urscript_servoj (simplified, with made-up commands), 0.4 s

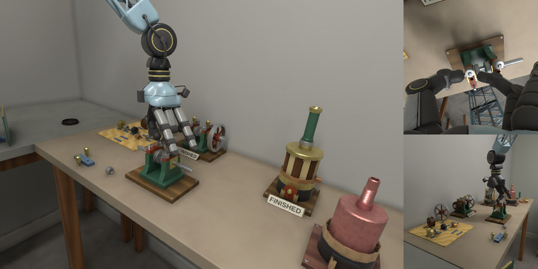R joints -28 40 -48 118 37 41 76, 606 -120 978, -5 -9 -100, -48 -87 10, 24, tips 0 -25 158, 30 125 157, 0 22 160, -30 124 157. Torso joints 567. Base. Camera 68 -464 1253, 87 35 -36, 40 -91 9
servoj([-0.4925, 0.6913, -0.8379, 2.0618, 0.6408, 0.7089, 1.3278])
rq_move(215)
set_thumb([0.000, -0.025, 0.158])
set_index([0.030, 0.125, 0.157])
set_middle([0.000, 0.022, 0.160])
set_ring([-0.030, 0.124, 0.157])
set_torso([0.567])
set_base([0.000, 0.000, 0.0000])

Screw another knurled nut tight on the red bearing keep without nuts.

servoj([-0.2994, 0.5910, -0.6142, 2.0879, 0.5438, 0.6081, 0.6752])
set_thumb([0.000, -0.025, 0.157])
set_middle([0.000, 0.023, 0.160])
set_base([0.000, 0.000, 0.0003])
